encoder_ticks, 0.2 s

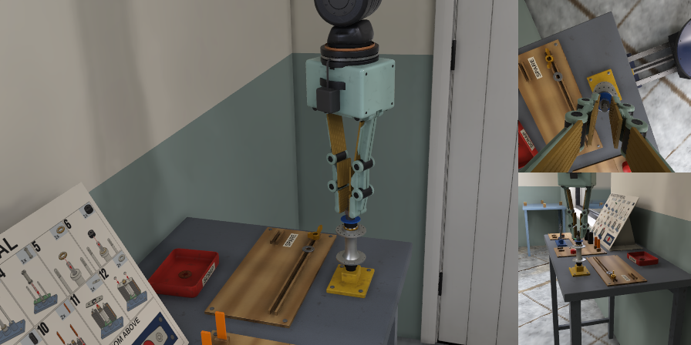R joints 7 36 107 0 38 111, 763 -93 163, 0 0 -100, -88 48 0, 18. Torso joints 164. Camera 548 862 612, 34 -86 -37, -94 -35 -6
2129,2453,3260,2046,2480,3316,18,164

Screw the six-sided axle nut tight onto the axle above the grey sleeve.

2129,2453,3260,2046,2480,3322,28,164
